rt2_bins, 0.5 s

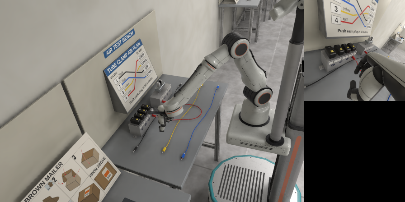R 563 226 75, 22 9 -97, 44 -90 1, 13, tips 24 42 155, 24 92 157, 9 61 105, -14 57 94, -30 55 85. Base. Camera 26 1228 1122, 39 -70 -60, -91 -40 -13

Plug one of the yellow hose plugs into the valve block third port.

0 90 182 114 126 129 202 231 128 128 128 128 128 128 128 128 128 128 128 128 128 128 128 128 128 128
